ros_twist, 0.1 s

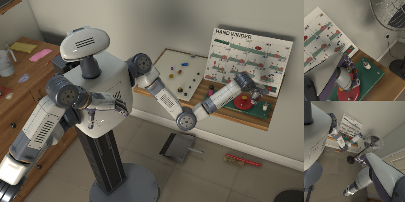R 299 -118 458, -1 0 -100, 18 98 0, 96, tips 15 -12 123, 21 106 124, 4 106 125, -13 107 122, -28 104 102. L 462 655 58, 9 4 -100, 1 -100 -4, 7, tips 18 -31 107, 18 -61 108, 6 -44 67, -10 -42 59, -22 -40 54. Base. Camera 935 -439 1186, -55 46 -70, 70 71 -9

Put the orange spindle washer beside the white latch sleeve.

right_twist: {linear: {x: 0.000, y: 0.000, z: 0.000}, angular: {x: 0.00, y: 0.00, z: 0.00}}
right_gripper: {position: 0.096}
right_thumb: {thumb_x: 0.000, thumb_y: 0.000, thumb_z: 0.000}
right_index: {index_x: 0.000, index_y: 0.000, index_z: 0.000}
right_middle: {middle_x: 0.000, middle_y: 0.000, middle_z: 0.000}
right_ring: {ring_x: 0.000, ring_y: 0.000, ring_z: 0.000}
right_little: {little_x: 0.000, little_y: 0.000, little_z: 0.000}
left_twist: {linear: {x: -0.003, y: 0.003, z: -0.018}, angular: {x: 0.00, y: 0.00, z: 0.00}}
left_gripper: {position: 0.004}
left_thumb: {thumb_x: 0.000, thumb_y: 0.000, thumb_z: 0.000}
left_index: {index_x: 0.000, index_y: 0.000, index_z: 0.000}
left_middle: {middle_x: 0.000, middle_y: 0.000, middle_z: 0.000}
left_ring: {ring_x: 0.000, ring_y: 0.000, ring_z: 0.000}
left_little: {little_x: 0.000, little_y: 0.000, little_z: 0.000}
cmd_vel: {linear: {x: 0.000, y: 0.000}, angular: {z: 0.00}}
